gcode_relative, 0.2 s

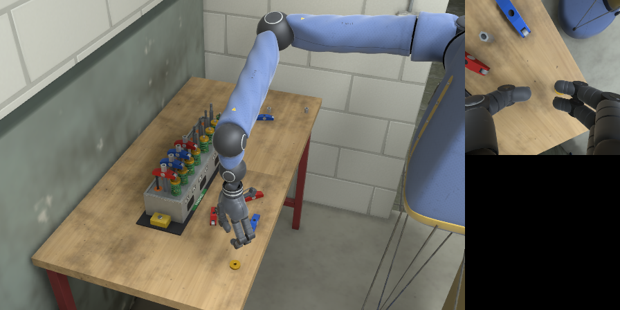R 625 173 71, 0 0 -100, -81 59 0, 35, tips 0 -30 158, 15 28 160, -15 28 160. Base. Camera 250 1156 1162, 29 -75 -60, -93 -36 0

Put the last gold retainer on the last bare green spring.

G91 G1 X-17.1 Y31.2 Z-15.2 A-0.1 B0.1 C0.0 S34.8
